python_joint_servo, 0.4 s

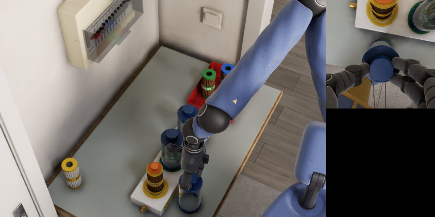R joints 144 9 -106 133 -47 32 -85, 407 107 1041, 1 1 -100, 57 -82 0, 35, tips 0 -30 176, 15 28 178, -15 27 177. Torso joints 560. Camera -287 648 2472, 54 -34 -77, -55 -84 -1
arm.servo_j([2.505, 0.152, -1.851, 2.327, -0.815, 0.563, -1.484])
arm.gripper.move(0.035)
arm.move_thumb(0.000, -0.030, 0.176)
arm.move_index(0.015, 0.028, 0.178)
arm.move_middle(-0.015, 0.027, 0.177)
torso.move(0.560)

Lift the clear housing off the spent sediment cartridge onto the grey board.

arm.servo_j([2.528, 0.171, -1.829, 2.306, -0.831, 0.616, -1.451])
arm.gripper.move(0.042)
arm.move_thumb(0.000, -0.033, 0.176)
arm.move_index(0.015, 0.032, 0.178)
arm.move_middle(-0.015, 0.030, 0.177)
